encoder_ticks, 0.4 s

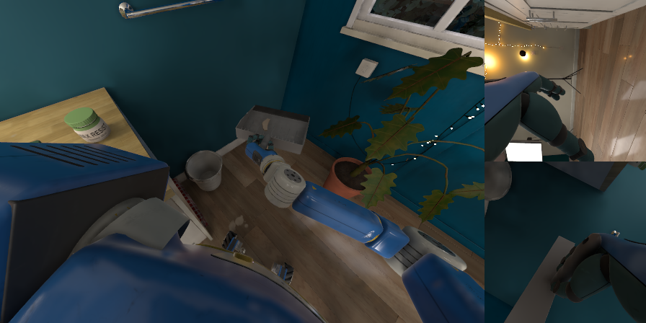R joints 45 22 -69 123 -11 -64 -15, 478 142 881, 94 4 -33, -5 100 0, 17, tips 16 31 124, 22 62 125, 4 63 125. L joints -53 24 -25 92 24 -100 145, -219 220 509, -54 -52 -66, 81 -53 -25, 96, tips 15 12 123, 21 -106 124, 4 -106 125. Torso joints 513. Base. Camera 116 36 1292, 51 27 -82, 47 -88 0
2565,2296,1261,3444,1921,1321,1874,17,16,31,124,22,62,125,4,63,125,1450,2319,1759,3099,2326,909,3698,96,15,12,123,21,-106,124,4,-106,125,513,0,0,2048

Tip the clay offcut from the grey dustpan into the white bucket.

2563,2298,1260,3446,1914,1323,1875,2,17,53,116,21,50,121,5,56,122,1450,2318,1759,3100,2325,909,3700,96,15,12,123,21,-106,124,4,-106,125,513,25,-15,2101
